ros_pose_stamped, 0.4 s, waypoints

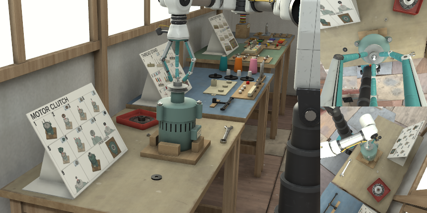R 480 -194 297, 0 1 -100, -67 -75 0, 41, tips 0 -28 199, 23 13 198, -23 13 198. Base. Camera 59 1417 696, 28 -91 -29, -96 -29 1
pose: {position: {x: 0.4795, y: -0.1938, z: 0.2965}, orientation: {x: -0.934, y: 0.357, z: 0.003, w: 0.002}}
gripper: {position: 0.0412}
thumb: {thumb_x: 0.0000, thumb_y: -0.0282, thumb_z: 0.1987}
index: {index_x: 0.0232, index_y: 0.0131, index_z: 0.1983}
middle: {middle_x: -0.0228, middle_y: 0.0130, middle_z: 0.1984}
base: {forward: 0.0000, left: 0.0000, turn_left: 0.000}

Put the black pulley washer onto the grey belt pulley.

pose: {position: {x: 0.4797, y: -0.1689, z: 0.3452}, orientation: {x: -0.937, y: 0.349, z: 0.000, w: 0.000}}
gripper: {position: 0.0481}
thumb: {thumb_x: 0.0000, thumb_y: -0.0302, thumb_z: 0.1997}
index: {index_x: 0.0259, index_y: 0.0151, index_z: 0.1996}
middle: {middle_x: -0.0260, middle_y: 0.0150, middle_z: 0.1996}
base: {forward: 0.0001, left: -0.0001, turn_left: 0.000}
